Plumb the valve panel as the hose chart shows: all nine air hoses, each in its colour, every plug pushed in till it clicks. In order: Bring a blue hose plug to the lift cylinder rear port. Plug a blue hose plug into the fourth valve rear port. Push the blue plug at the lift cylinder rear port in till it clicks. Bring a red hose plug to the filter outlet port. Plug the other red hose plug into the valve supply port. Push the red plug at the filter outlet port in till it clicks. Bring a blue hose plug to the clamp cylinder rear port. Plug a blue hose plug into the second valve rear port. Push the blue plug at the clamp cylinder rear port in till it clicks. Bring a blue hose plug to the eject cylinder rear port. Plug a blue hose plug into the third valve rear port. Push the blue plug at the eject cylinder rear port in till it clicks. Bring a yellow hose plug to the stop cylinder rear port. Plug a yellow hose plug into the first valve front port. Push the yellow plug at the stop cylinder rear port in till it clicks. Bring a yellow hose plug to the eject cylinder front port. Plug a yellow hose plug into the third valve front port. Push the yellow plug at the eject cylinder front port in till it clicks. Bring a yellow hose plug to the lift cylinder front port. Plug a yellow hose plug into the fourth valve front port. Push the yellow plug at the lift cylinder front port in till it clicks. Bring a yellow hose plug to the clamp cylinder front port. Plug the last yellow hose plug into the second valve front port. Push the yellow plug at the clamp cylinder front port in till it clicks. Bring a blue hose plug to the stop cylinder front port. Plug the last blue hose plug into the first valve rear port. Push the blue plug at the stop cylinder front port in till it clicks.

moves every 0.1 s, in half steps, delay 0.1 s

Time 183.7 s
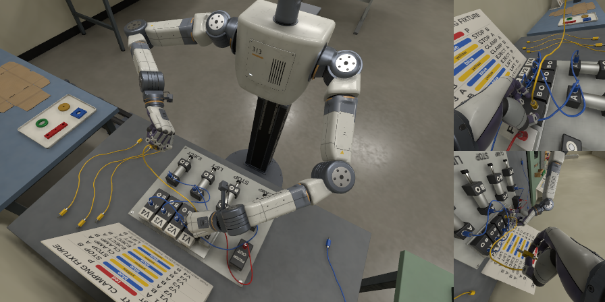C555 R447663362456564436583500444003t517534606i518558607m506545563r490543555l478542550e418633482 L481707320492593535599502517023t515479624i515425625m507456574r490460566l478461557e585656334

R567544441487502509500t501510495i502490494 L506450475i500500501l500500502
R573544440485502509500t501512494i502488493 L512442470500502500500i500504500
R575544441485500511500t502514492i503486491 L518440463500506500500i501505500
R578540446484500513500t502517490i504484489 L527450451498508500500
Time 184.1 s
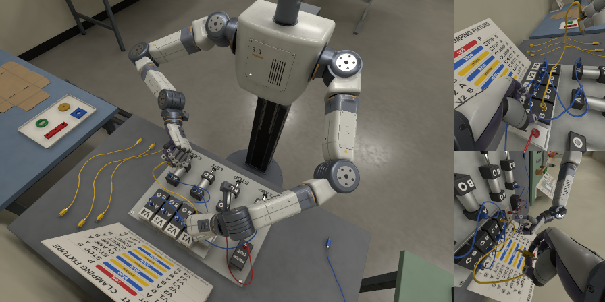C555 R460672350452555432582500443003t517534606i518558607m506545563r490543555l478542550e421649468 L483697314492593535599502516022t515478624i515426625m507456574r490460566l478461560e585652332

R582540446484500513500t502519489i504482488 L534462439499510498500
R587538450482502512500t502521487i504481486 L543476428499514498500e488468489
R590536455482502512500t503523485i505479484 L546482425500514498500e480466489
R587534460483500510500 L542488430499514498500
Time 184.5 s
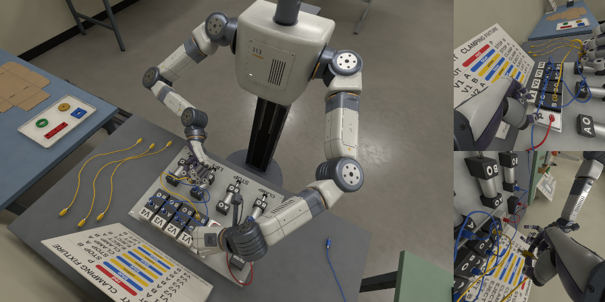C555 R477679339447543426581500442002t518534606i519558607m506545563r490543555l478542550e433667454 L490690301496594534600501507021t515478624i515428625m507456574r490460566l478461560e584646329

R581536465485500511500t502521486i504480485 L536488441499512498500
R571540473487500509500t502517490i504483489m500501499 L525490457499508498500
R558542484490500508500t502519488i504481487 L518494471500504500500
R545546495492500506500t501516491i503484490 L510498486500502500500
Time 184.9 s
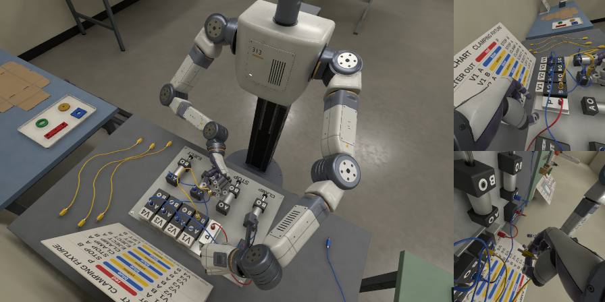C555 R492686332445532423581500442002t518534606i518558608m506545562r490543555l478542550e449681447 L497687290500594534600500500021t515478624i515428625m507456574r490460566l478461560e579640328

R534548503493500504500t500511494i502488493m500500499r500501499l500501499
R526544504495500503500t500510494i502489493l500501500
R519538505
R514528503498500501500m500500501r500500501l501499501e515510508
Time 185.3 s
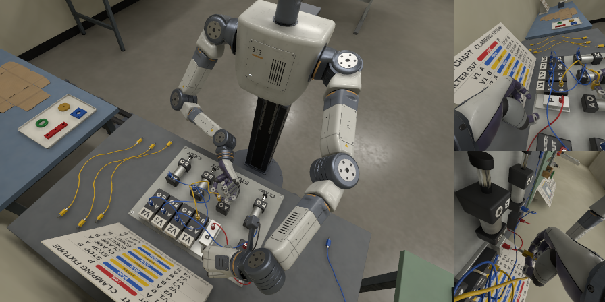C555 R499695332444527422581500441003t517534606i518558608m506546561r490544555l478543550e459689449 L498687289500594535600500500021t515478624i515428625m507456574r490460566l478461560e578639328

R508520502e509506506
hold
R500502500
hold
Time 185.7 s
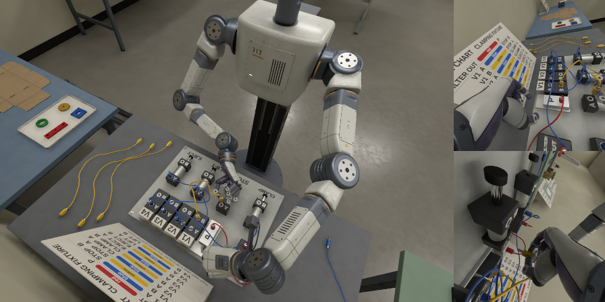C555 R501699332443526422581500441003t517534606i519558608m506546562r490544556l478542551e461690451 L498687289500594534600500500021t515478624i515428625m507456574r490460566l478461560e578639328

hold
R500506502
R500512502
R500518502
R500520502
R500520502
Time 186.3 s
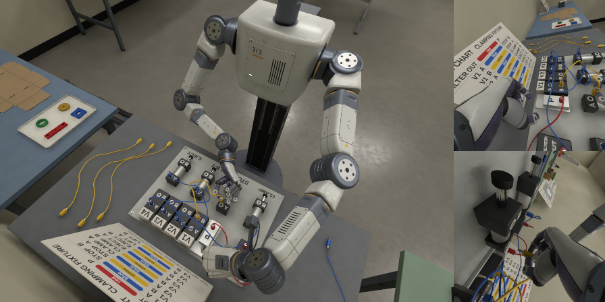C555 R501701333443526422581500441003t517534606i519558608m506546562r490544556l478542551e462691452 L498687289500594534600500500021t515478624i515428625m507456574r490460566l478461560e578639328

R500516500
R500514500501500502500
R500514500
R502514500
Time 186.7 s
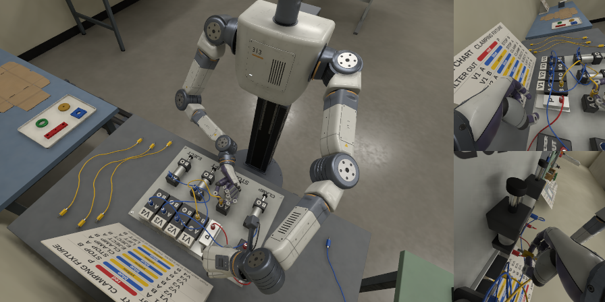C555 R500704333443526422581501441003t517534606i519558608m506546562r490544556l478542551e463692453 L498687289500594534600500500021t515478624i515428625m507456574r490460566l478461560e578639328

R500514500
R500512500
R500512502
R500514502
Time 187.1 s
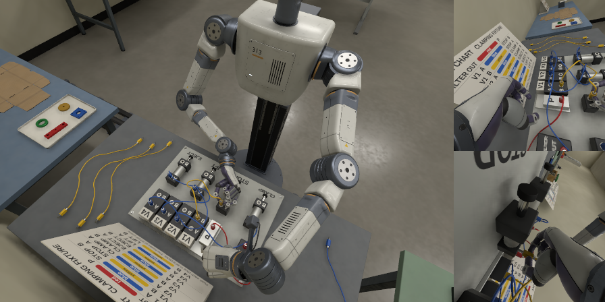C555 R501707333443526422581501441003t517534606i519558608m506546562r490544556l478542551e464692454 L498687289500594534600500500021t515478624i515428625m507456574r490460566l478461560e578639328

R498516501t501512493i503487491
R498518501t502515492i503484489
R498520501t503517491i504482488 L499502498
Rt503519489i504481486
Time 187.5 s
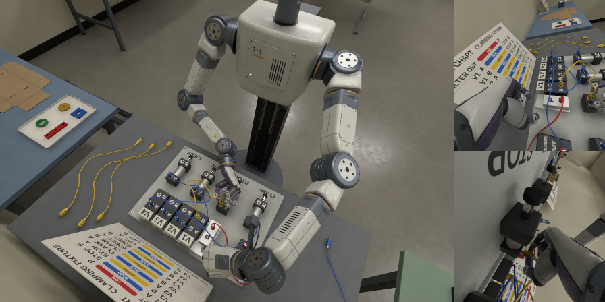C555 R501709333443525422581501442003t516534606i518558608m506546562r490544556l478542551e465693454 L498687289500594534600500500021t515478624i515428625m507456574r490460566l478461560e578639328

Rt504521487i504479484
R498506500t505522486i505478483
R498500500
R498498500
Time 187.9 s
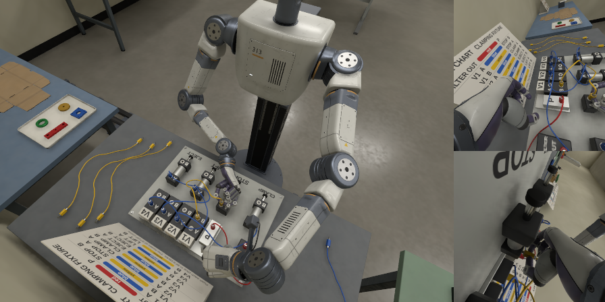C555 R501709333443525422581501442003t516535606i519558608m506546562r490544556l478542551e466693454 L498687289500594534600500500021t515478624i515428625m507456574r490460566l478461560e577639329

hold
Rt503518489i504481486
Rt503514492i504484489m500500499r499500498l500501499
Rt502510495i502488492
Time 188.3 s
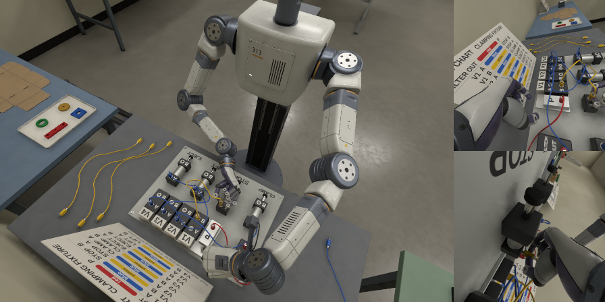C555 R500709333443526422581501441003t516535606i519558608m506546562r490544556l478542551e465693454 L498687289500594534600500500021t515478624i515428625m507456574r490460566l478461560e577639329

R500498500t501505498i501494497r500500499
R500496500t500501500i501500500m500500501r501500501l500499501
Rt500498500i500502500
Rt500496501i500504500r500500501
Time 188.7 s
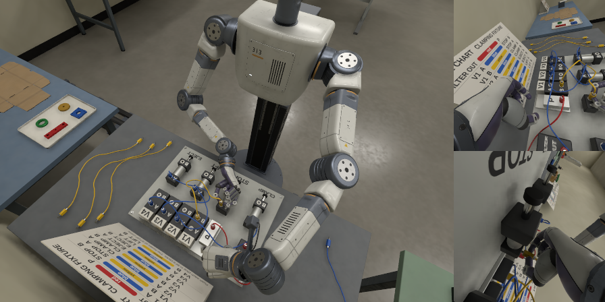C555 R500709333443526422581501441004t517534606i519559608m506546562r490543555l478542550e465693454 L498687289500594534600500500021t515478624i515428625m507456574r490460566l478461560e577639329

R501498502t499490501i498511500m500499503r500499502l501499502
R504496507t500491501i499509500m500498507r500499504l501498503
R511496515t500495500m500498507r500497505l501498505 L500500506
R517492523m500499507r500498506l500499503 L500500515500502500500
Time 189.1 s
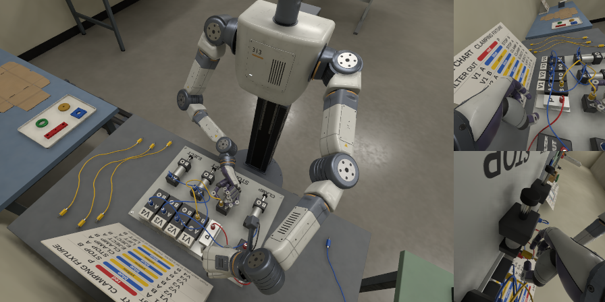C555 R501708334443526422581501441017t516524607i517569608m506544568r490542559l478540553e465693454 L498687289500594534600500500021t515478624i515428625m507456574r490460566l478461560e577639329

R521486532500498498500t501501499m500500505r499500504l500500502 L503502530500504500500
R519478540503498497500r499501503l500500502 L502502548500506500500
R505466545507496496500r500500502 L504504565500508500500
R489452545512494493500m500500501l501500502 L505502580500508500500
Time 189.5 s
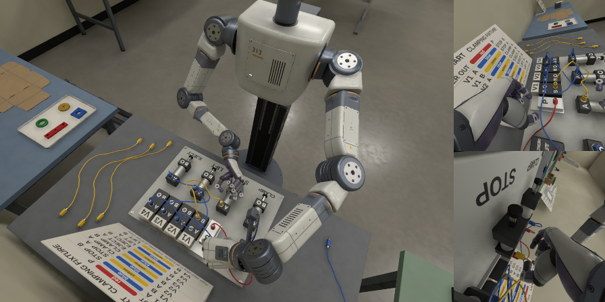C555 R505705341445528422582501442017t517525606i517569608m506543574r490541564l478539557e465693458 L498688296501594534600500497021t515478624i515428625m507456574r490460566l478461560e583642328

R472440546519492488500r500499501 L506504590500510500500e555520502
R459434547524490486500r500499501l500500502 L505506592500510500500e547514502
R449436547527490484500r500500501 L503510585500510500500
R445446548529492483500l500500501 L504516575502508500500
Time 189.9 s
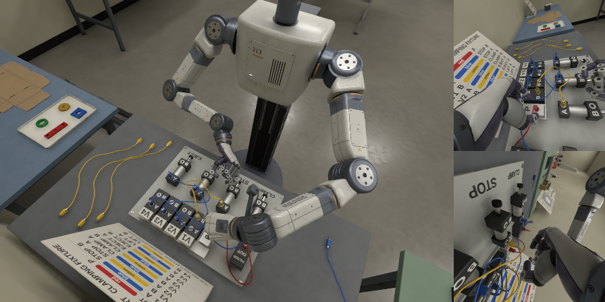C555 R499693350452543423585502448017t517525606i517569608m506543574r490540566l479539559e450684459 L499688314503594533600500490021t515478624i515428625m507456574r490460566l478461560e594646329

R442460549532496481500 L505526563502506500500
R440476549532500479500 L504538549500504500500
R438488548532502479500 L504546534
R436496548534504480500 L502550523
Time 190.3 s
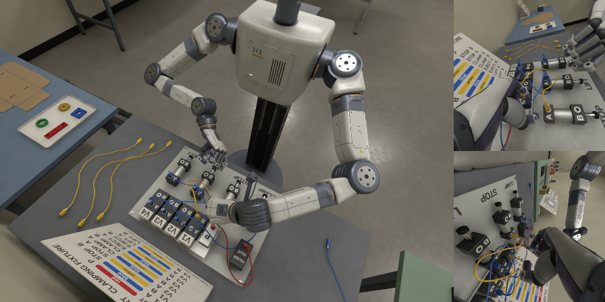C555 R488687361461564433587501450017t517525606i517569608m506543574r490540566l479539559e433668463 L500695326505594533599500486021t515478624i515428625m507456574r490460566l478461560e598650330

R434500547534504480500 L503548519
R436502548534504480500 L503540521
R436502548534504480500 L502530523
R438500548534504480500 L502522523
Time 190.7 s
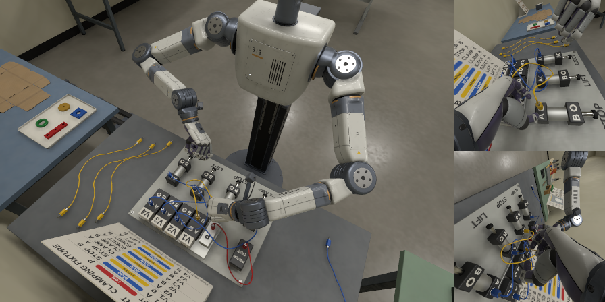C555 R475688372470582452586501448017t517525606i517569608m506543574r490540566l479539559e423652472 L501703331505594533599500486021t515478624i515428625m507456574r490460566l478461560e600655333

R439502546532504479500 L503514519
R436504548534504480500 L503508513
R438504548535504478500 L500504506
R439504546535504478500
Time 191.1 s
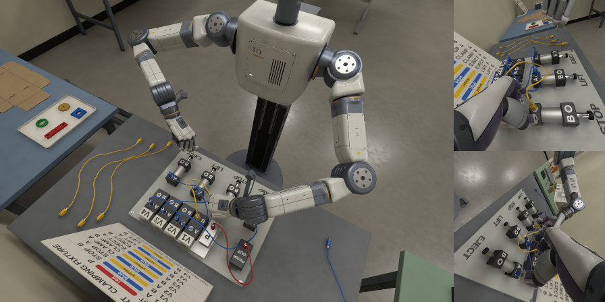C555 R463688383482595473584501446017t517525606i517569608m506543574r490540566l479539559e420640481 L501706334505594533599500486021t515478624i515428625m507456574r490460566l478461560e601657334

R444512543532504479500
R446520540532502479500
R451530537534502480500
R454540534535500478500
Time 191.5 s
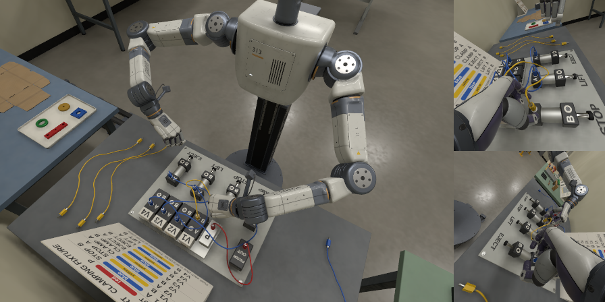C555 R452691392496600495583501445017t517525606i517569608m506543574r490540566l479539559e419636485 L501706334505594533599500486021t515478624i515428625m507456574r490460566l478461560e601657334

R457548530533500477500
R460554529533498477500
R460554527532498479500
R463554526532498479500e502526461
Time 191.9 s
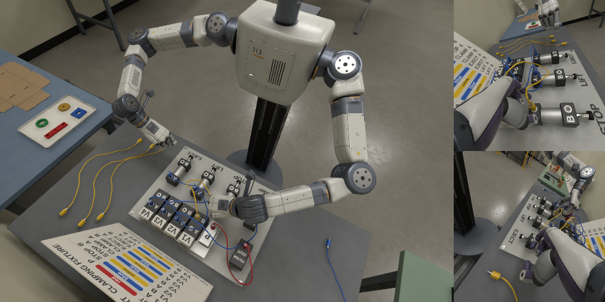C555 R444701399512598518584500445017t517525606i517569608m506543574r490540566l479539559e420640481 L501706334505594533599500486021t515478624i515428625m507456574r490460566l478461560e601657334

R465550524530498481500
R468546521527498484500
R475536516521500489500
R482524512515500491500
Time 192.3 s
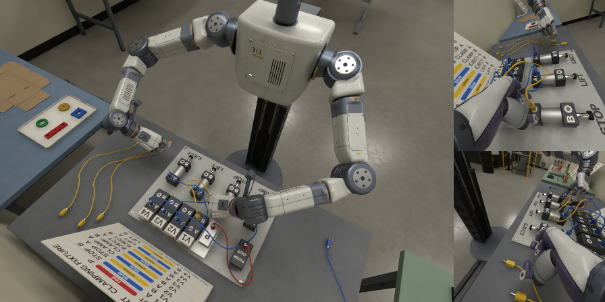C555 R437711405524590537584500446017t517525606i517569608m506543574r490540566l479539559e420645473 L501706334505594533599500486021t515478624i515428625m507456574r490460566l478461560e601657334

R490512508507500496500
R497506503
R500502502502500500500
hold
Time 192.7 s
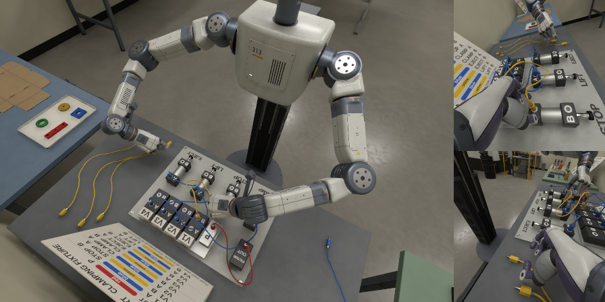C555 R436713407527587542584500446017t517525606i517569608m506543574r490540566l479539559e421648470 L501706334505594533599500486021t515478624i515428625m507456574r490460566l478461560e601657334

hold
R503504503 L500502500t500496500i500504500
R506510508
R510520517500498500500 L500502500t500496500i500504500
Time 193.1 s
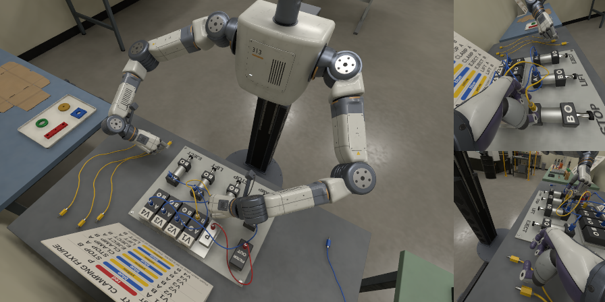C555 R436714407527587542584500446017t517525606i517569608m506543574r490540566l479539559e421648470 L501707334505594533599500486018t515476624i515430625m507456574r490460566l478461560e601657334

R514528524 Lt500496500i500504500
R518534527500498500500 Lt500496500i500504500
R516534527 Lt500496500i500504500
R513534520500498500500 Lt500496500i500504500
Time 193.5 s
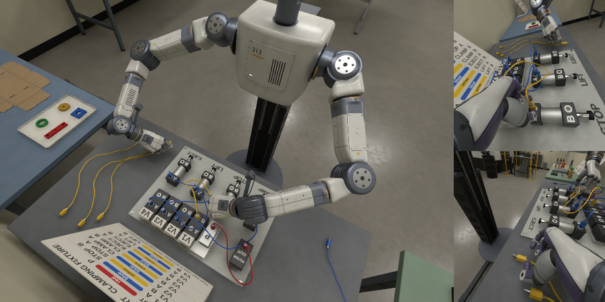C555 R439720412526587543585500447017t517525606i517569608m506543574r490540566l479539559e422649473 L501707334505594533599500486011t515471624i516435625m507456574r490460566l478461560e601657334

R509532513 Lt500496500i500504500
R505530505 Lt500496500i500505500
R501526502 Lt499496500i500505500
R500518500 Lt500498500i501505500
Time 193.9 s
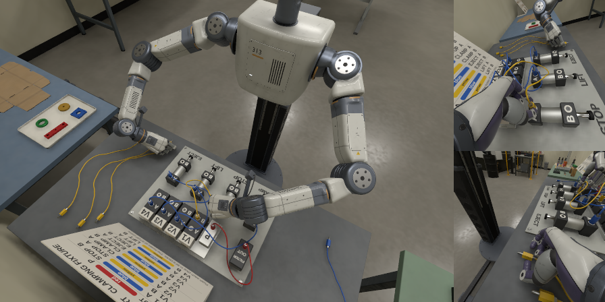C555 R440726414526586543585500448017t517525606i517569608m506543574r490540566l479539559e423651474 L501707334505594533599500486004t515467624i516440626m507456574r490460566l478461560e601657334

R500512500 L500502500t500493498i501507498m500500499
L502508500t501481494i503519493m500500497r500499498l501500498
L502514500t503470487i505528486r500500497
Ri499500500 L504518499t503468486i506530485m500500497r500500497l501500497
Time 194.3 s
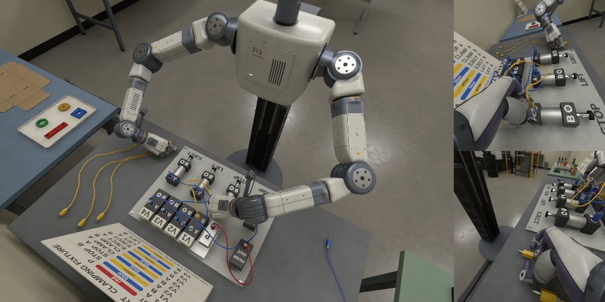C555 R440728414526587543585500448016t517525606i518569608m506543574r490540566l479539559e423652473 L501707334504594533599500486001t515465624i516442626m507456573r490460565l479461559e601657334

L504524499m500500497r500500497
L506528500m500500497r500500497l501500497
Rt499499501 L506532500m500500497r500500497e500504502
L506532500
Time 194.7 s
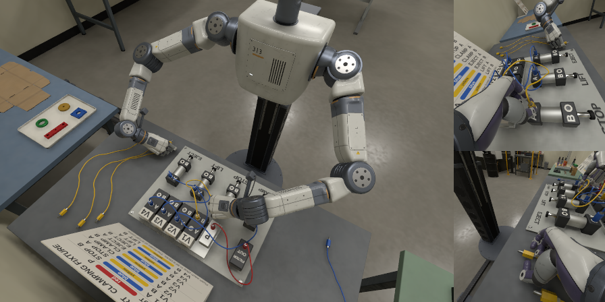C555 R441728414526587543585500448016t517525606i517569607m506543574r490540566l479539559e423652473 L501708334503594533599501486000t516465624i516442625m507456569r490460561l479461555e601658334

L505522497m500500497r500499497l500500498
L504516499
L502512499t503470486m500500497r500499497l500499498
L500512500
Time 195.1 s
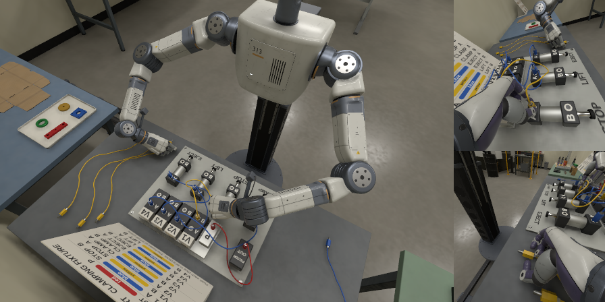C555 R441728414526587543585500448016t517525606i517569607m506543574r490540566l479539559e423652473 L501709334504594533599501486000t515464624i516442625m507456566r490460558l479461553e601658334

Lm500499498r500499499l500499499
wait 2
R498504500t500505500i501495500 L502508499t501484495i502516494
L502504499t500499500i500500501m500501500
Ri501495500 Lt500502500i500498500
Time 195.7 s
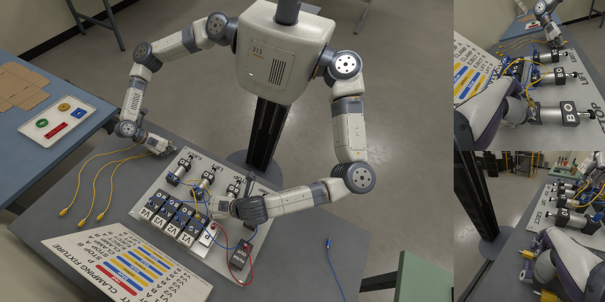C555 R441728414526587543585500448016t517525606i517568607m506543574r490540566l479539559e423652474 L501709334504594533599501486001t515465624i516442626m507455563r490459557l478459552e601658334

Ri500495500 L500504498t500504499i500497499
L501502496t500510500i500491499m500500502r500501502l500500502
Rt499502500i500496500 L498496493t500512500i500487499m500502504r500500504l500501504
Rt499503500i500496500 L497486487t500508500m499501506r500501503l500501503
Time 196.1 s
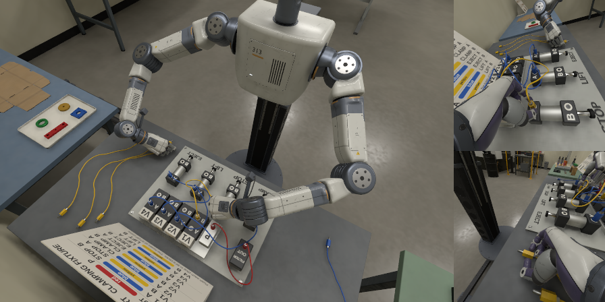C555 R440728414526587543585500448008t518530606i518561607m506543574r490540566l479539559e423652474 L502709334505594533599500486009t515470624i516437625m507456564r490459557l478459552e601658334

Rt499504500i500496500 L496478483i500496500m499500506r500501506l501502503
Rt500503499i501497499 L498464477i499500500m500499506l501501503
Rt501513494i503488493m500500497r500500498l500500498 L496452476r500499503
R500498500t502522488i504480487r500500497l501500497 L497444481r500500502l500500502
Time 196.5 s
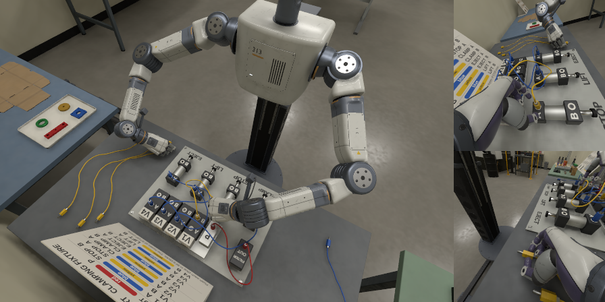C555 R440728414526587543585500448005t518532606i518559608m506543574r490540566l479539559e423652474 L501705331505594533599500486021t515478624i515427625m506457572r491460564l479462557e600656333

R500492500t502524486i503478485m500500497r500500497 L497446487i500501500m500500501
R498482500t503524485m500500497r500500497l501501497 L498456493l500500501
R496472499498500501500t504521488i503482489m500500497r500500497 L499468496
R487458495493500504500t503517491i502486492m500500497r500500497l500500498 L499484498
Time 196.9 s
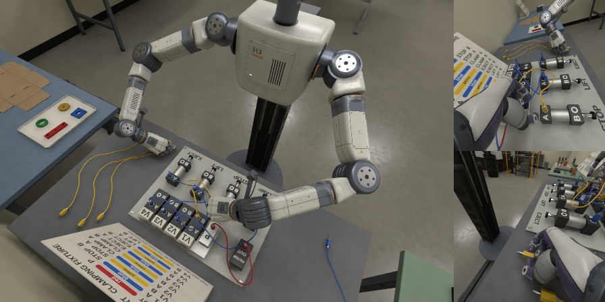C555 R440727414526587543585500448002t516533606i519557607m506543571r490540563l479539557e423652474 L501695328504594533599500486021t515478624i515428625m507457574r491460566l479462559e599651331

R480444491488500507500t502512493i502490494m500500497r500500497l500500498e487464519 L498494500
R466428487481500510500i502490494m500500497l500500498e485454525 L498498501500498500500
R454418484476498513500m500500497r500501497l500501498 L495498503500496500500
R447412482472498513500 L495496503500496500500
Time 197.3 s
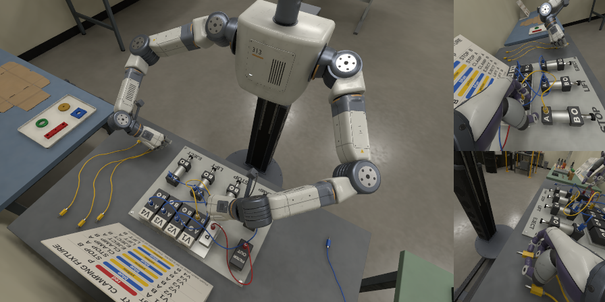C555 R436715412522591535585500448002t517533607i521557607m507544566r490540559l479540553e421645478 L500692327504594533599500487021t515478624i515428625m507457574r491460566l479461559e599650330

R445410482469498515500m500501498l500501499 L493494504500496500500
R443408479469500515500t502511493m500501498r499501499l500501499 L491492504500494500500
R442408477469500515500 L490492506500492500500
R442412475469498517500 L490492506500492500500
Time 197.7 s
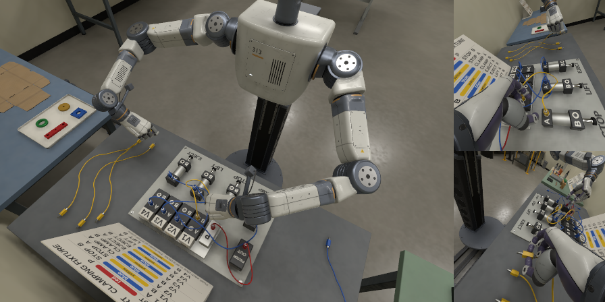C555 R424697408511598516586498449003t517533607i521557607m507544563r490541557l478541552e419636485 L499690328503594533600500490021t515478624i515428625m507457574r491460566l479461559e599650330

R443412471469498517500r500501499 L488490505500490500500
R444414467471498515500 L486488505500490500500e499490496
R443414463469498515500 L486488507500490500500e500486494
R444416459469500517500 L486488507500488500500e499492496
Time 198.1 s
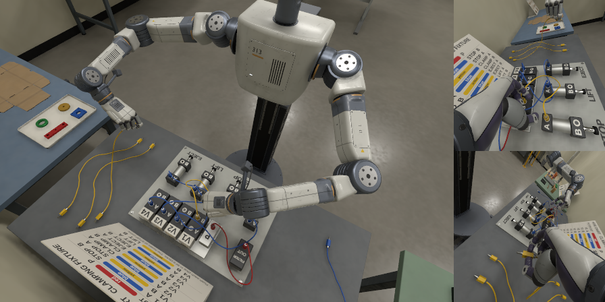C555 R412679401500600494587497451003t517533607i521557607m507545563r490542556l478542551e419630487 L496688329501594533600500497021t515478624i515428625m507457574r491460566l479461559e599649330

R445416457469500517500e495486488 L483486508500486500500
R445418457471500517500e493488480 L483484508500486500500
R449420456469498517500e493490478 L483486508500488500500
R459422450469498515500 L483486510502488500500
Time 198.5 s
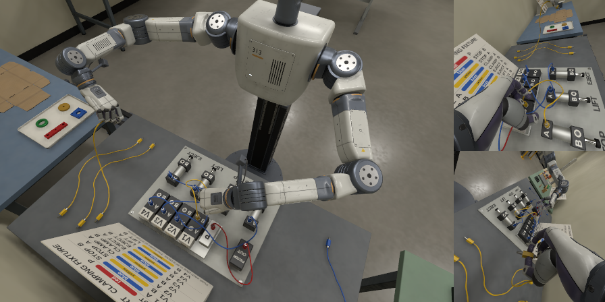C555 R400662392489596473587496452003t517533607i521557607m507545563r490542556l478542551e418628485 L493685331498594533600500506021t515478624i515428625m507457574r491460566l479461559e598647329

R471424445471498515500 L483486510502486500500
R489428437471500515500 L485486511500486500500
R505432431471500515500 L485486511500488500500
R517434426471498517500t503513493i500488493r500501500 L484484513500488500500
